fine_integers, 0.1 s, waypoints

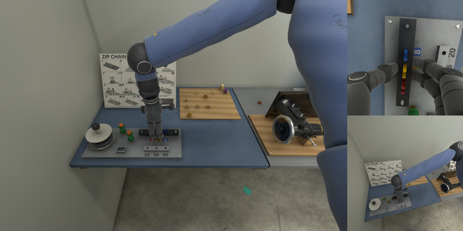R 626 18 48, 2 -7 -100, -100 9 -2, 25, tips 0 -25 176, 15 23 178, -15 23 178. Base. Head -5 43. Camera 139 -10 594, 73 -6 -68, -9 -100 0
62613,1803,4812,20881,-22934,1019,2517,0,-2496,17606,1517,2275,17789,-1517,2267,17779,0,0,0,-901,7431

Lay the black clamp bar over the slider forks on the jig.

62644,1813,4332,20896,-22949,1021,1100,0,-1392,17255,1517,1486,17523,-1517,1387,17493,3,-9,-7,-897,7457
